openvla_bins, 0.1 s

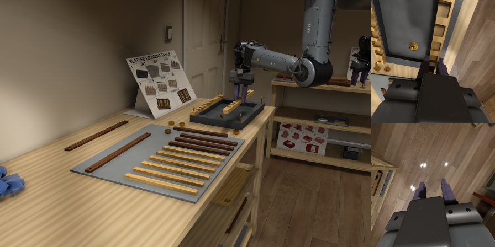R 855 -209 1621, 9 77 63, 96 -24 15, 40. L 234 -105 1408, -3 93 36, 89 19 -42, 21. Base. Camera 469, 0 -95 -32

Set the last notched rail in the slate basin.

128 128 128 128 128 128 109 141 124 140 128 128 128 1 128 128 128
